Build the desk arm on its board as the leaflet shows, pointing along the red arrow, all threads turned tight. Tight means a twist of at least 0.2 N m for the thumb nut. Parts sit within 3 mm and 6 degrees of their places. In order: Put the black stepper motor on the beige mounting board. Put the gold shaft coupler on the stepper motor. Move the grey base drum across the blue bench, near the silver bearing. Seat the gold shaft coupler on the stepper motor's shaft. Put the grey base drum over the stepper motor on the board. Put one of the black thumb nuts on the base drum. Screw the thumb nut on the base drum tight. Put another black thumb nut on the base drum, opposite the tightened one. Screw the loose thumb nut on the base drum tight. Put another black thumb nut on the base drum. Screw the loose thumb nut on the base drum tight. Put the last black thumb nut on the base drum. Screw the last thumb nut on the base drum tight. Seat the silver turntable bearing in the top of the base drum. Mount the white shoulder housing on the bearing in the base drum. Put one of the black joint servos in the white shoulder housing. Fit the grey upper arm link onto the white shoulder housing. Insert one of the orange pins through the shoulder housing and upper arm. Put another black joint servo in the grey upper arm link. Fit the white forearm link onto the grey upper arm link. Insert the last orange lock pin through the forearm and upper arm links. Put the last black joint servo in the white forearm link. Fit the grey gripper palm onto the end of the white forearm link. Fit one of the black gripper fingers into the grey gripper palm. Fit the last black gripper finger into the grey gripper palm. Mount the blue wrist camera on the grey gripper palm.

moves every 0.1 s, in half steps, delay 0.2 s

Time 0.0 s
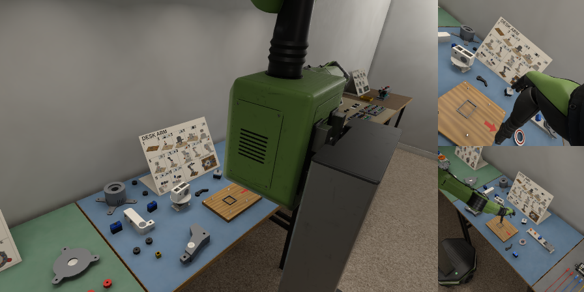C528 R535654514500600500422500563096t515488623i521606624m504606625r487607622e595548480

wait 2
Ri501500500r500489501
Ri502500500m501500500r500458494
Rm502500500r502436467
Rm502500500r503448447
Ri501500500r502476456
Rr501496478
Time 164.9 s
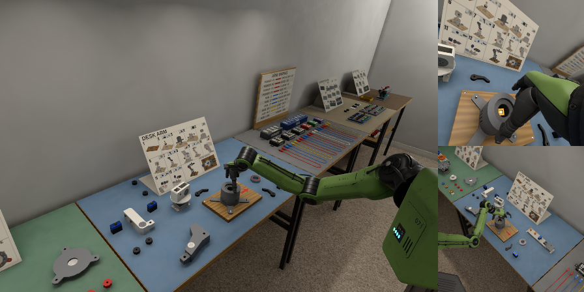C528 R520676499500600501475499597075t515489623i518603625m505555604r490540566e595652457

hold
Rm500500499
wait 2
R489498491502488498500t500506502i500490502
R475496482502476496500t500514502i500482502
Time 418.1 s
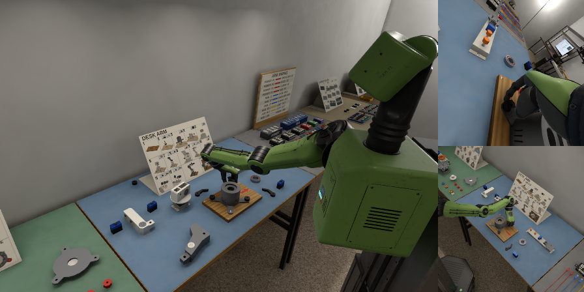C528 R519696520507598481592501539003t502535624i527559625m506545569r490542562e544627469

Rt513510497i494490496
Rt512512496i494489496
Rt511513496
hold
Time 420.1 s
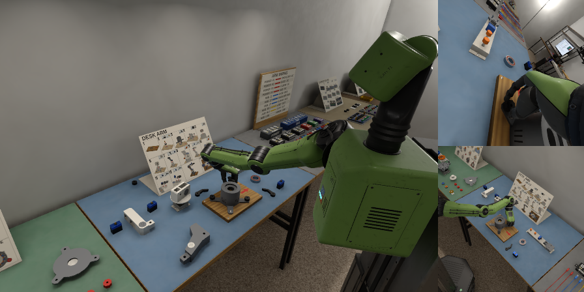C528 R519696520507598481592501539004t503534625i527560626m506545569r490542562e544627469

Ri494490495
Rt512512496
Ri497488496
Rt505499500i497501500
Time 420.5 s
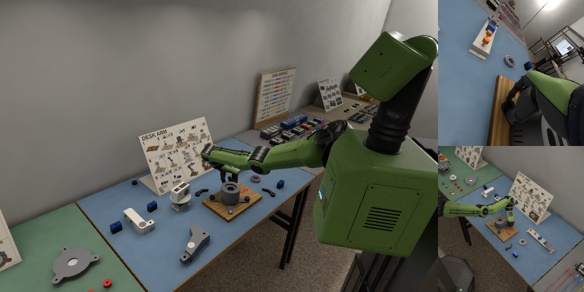C528 R520696520507598481592501539009t508530625i520564626m506545569r490542562e544627469

Rt503496500i498504500
Rt502495500i499504500
Rt497497500i503502500
Rt490500500i509499500
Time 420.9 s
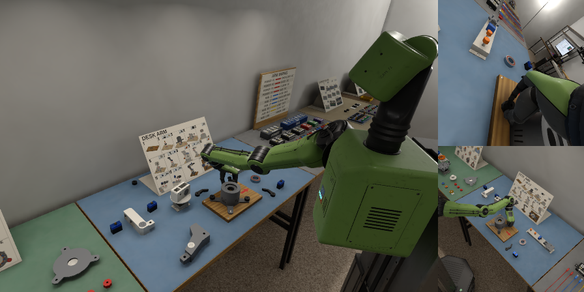C528 R519696520507598481592501539013t514528625i515566626m506545569r490542562e544627469

Rt486505500i514495500
Rt487508500i513493500
Rt494509499i506492499
Rt503511499i498490498
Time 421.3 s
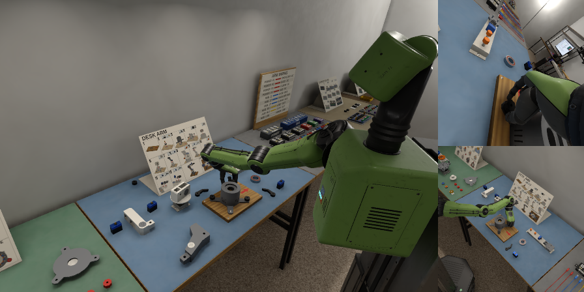C528 R519696520507598481592501539016t508526625i521568626m506545569r490542562e544627469

Rt509512499i493488497
Rt512508500
hold
Rt511508499i495492497
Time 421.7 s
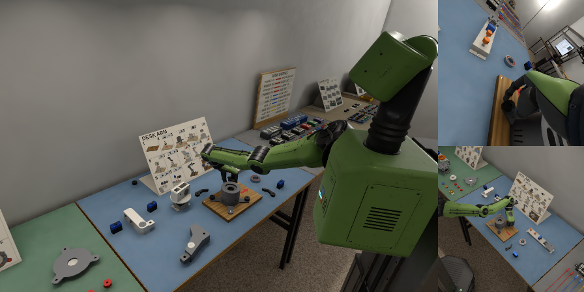C528 R519696520507598481592501539002t501535624i529559625m506545569r490542562e544627469

Rt511508498i494491496
Rt512509497i494491496
Rt512509497i494490496
Rt512511497i494490496
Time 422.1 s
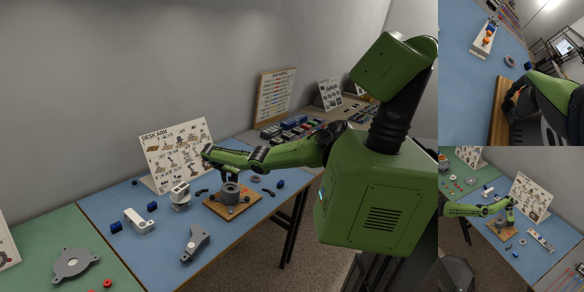C528 R519696520507598481592501539005t504533625i526561626m506545569r490542562e544627469

Rt512512496i495489496
Rt511513496i496488496
Rt506500500i497500500
Rt504497500i498502500
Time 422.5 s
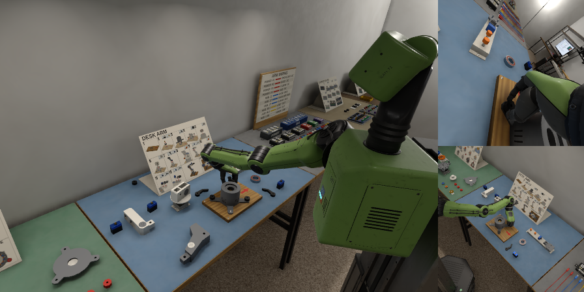C528 R519696520507598481592501539010t509530625i518564626m506545569r490542562e544627469

Rt502495500i500504500
Rt499496499i502503499
Rt493499500i507501500
Rt487503500i512497500
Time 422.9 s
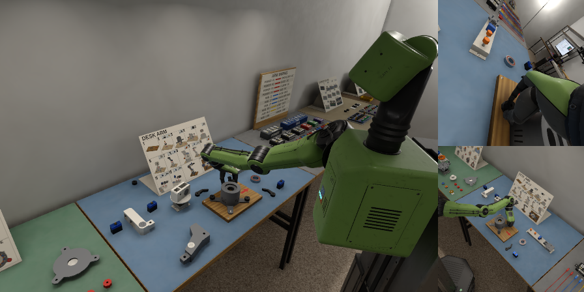C528 R519696520507598481592501539014t515527624i515567626m506545569r490542562e544627469

Rt485507500i513494500
Rt491508500i509492500
Rt499510500i501491499
Rt507512499i495488497
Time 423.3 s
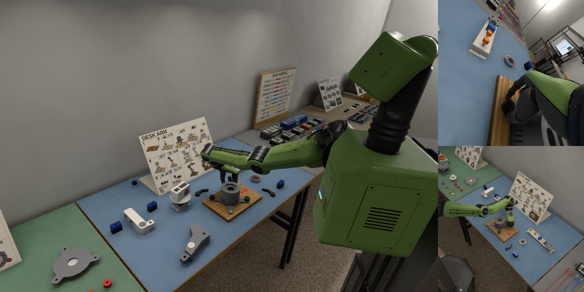C528 R519696520507598481592501539013t503528625i527566626m506545569r490542562e544627469

Rt510513498i493487496
Rt511508499i495491497
Ri495491497
Rt511508499i494492497
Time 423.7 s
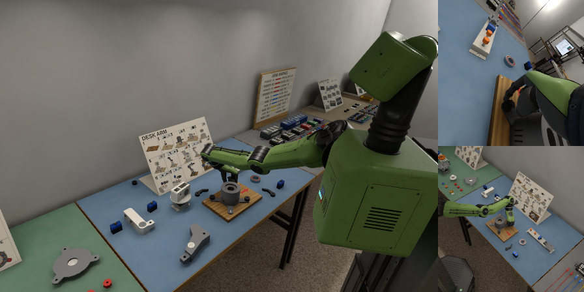C528 R519696520507598481592501539002t501535624i528559625m506545569r490542562e544627469

Rt512508498i494491496
Rt512509497i493491496
Rt513510497i494490496
Rt512511496i494489496
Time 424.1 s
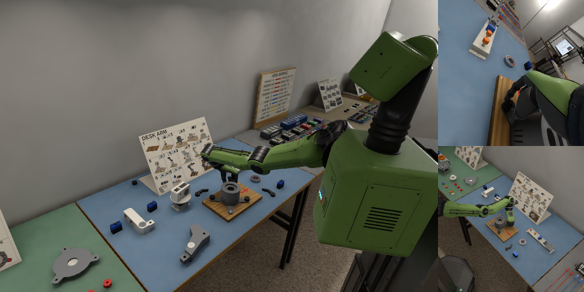C528 R519696520507598481592501539005t504533625i525561626m506545569r490542562e544627469

Rt511512496i496488496
Rt510513496
Rt504499500i498501500
Rt502496500i499504500
